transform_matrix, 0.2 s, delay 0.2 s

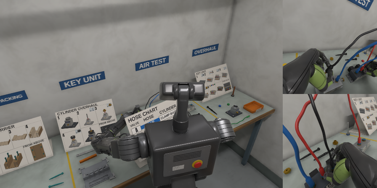R 708 -208 65, 60 48 -64, 73 -67 17, 10, tips 17 30 106, 18 65 108, 6 44 74, -10 41 66, -21 39 59. L 634 42 141, 20 -78 -60, -98 -18 -10, 2, tips 17 -35 106, 19 -57 107, 7 -45 62, -10 -43 56, -22 -41 51. Base. Camera -531 252 1055, 84 -14 -52, -20 -98 -5
right matrix: 0.346 0.725 0.596 0.708 0.569 -0.667 0.481 -0.208 0.746 0.173 -0.643 0.065; gripper: 0.010; thumb: 0.017 0.030 0.106; index: 0.018 0.065 0.108; middle: 0.006 0.044 0.074; ring: -0.010 0.041 0.066; little: -0.021 0.039 0.059
left matrix: 0.030 -0.980 0.198 0.634 -0.607 -0.176 -0.775 0.042 0.795 -0.097 -0.599 0.141; gripper: 0.002; thumb: 0.017 -0.035 0.106; index: 0.019 -0.057 0.107; middle: 0.007 -0.045 0.062; ring: -0.010 -0.043 0.056; little: -0.022 -0.041 0.051
base: 0.000 0.000 0.000

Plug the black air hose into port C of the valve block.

right matrix: 0.346 0.725 0.595 0.707 0.570 -0.667 0.480 -0.209 0.745 0.173 -0.644 0.066; gripper: 0.004; thumb: 0.018 0.034 0.106; index: 0.019 0.060 0.108; little: -0.022 0.039 0.059
left matrix: 0.030 -0.980 0.198 0.633 -0.607 -0.175 -0.775 0.041 0.794 -0.097 -0.600 0.141; gripper: 0.000; thumb: 0.018 -0.044 0.102; index: 0.021 -0.048 0.102; middle: 0.007 -0.045 0.063; little: -0.022 -0.042 0.051
